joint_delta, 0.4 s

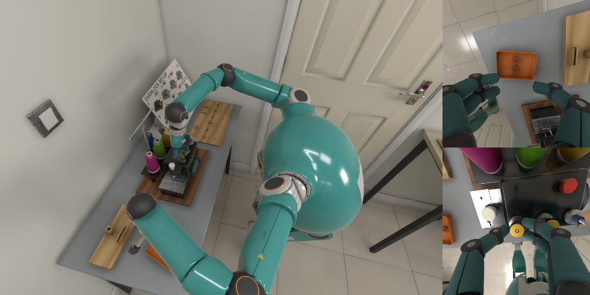R joints 134 27 -84 77 107 -87 167, 494 91 183, 1 0 -100, 0 -100 0, 20, tips 0 -19 146, 12 17 146, -12 18 147. L joints 82 111 -52 112 -73 86 15, 422 433 170, 1 1 -100, 98 -21 0, 50, tips 0 34 131, 12 -33 132, -12 -33 132. Torso joints 368. Base. Camera 179 618 918, 17 -64 -75, -95 -30 4

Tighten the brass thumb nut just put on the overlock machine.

R516503515487512476487509t500495499i500505500m500504500 L500500500500500500500499t500500500i500500500m500500499 B500500500
